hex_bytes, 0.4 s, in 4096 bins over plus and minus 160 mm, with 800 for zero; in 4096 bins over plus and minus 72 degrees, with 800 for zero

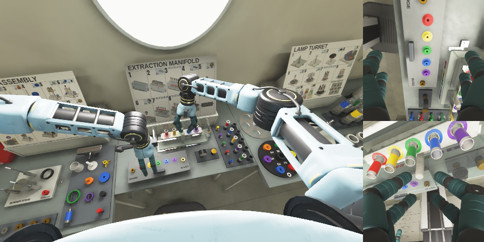R 17 566 351, -6 93 -36, 99 0 -16, 30, tips 19 -23 131, 19 22 131, -19 19 130, -19 -19 130. L -133 547 203, -1 100 -1, -21 0 98, 112, tips 19 65 131, 19 -65 131, -19 -65 132, -19 65 131. Base. Head -5 55. Camera 717, 0 82 57, 100 0 0

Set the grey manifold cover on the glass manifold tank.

6E2C6E83073282E5D1BCC80080080080080080080080C7FF8007EC8007A47F3A9E800800800000800800800800800800800800800800800800800800800800800
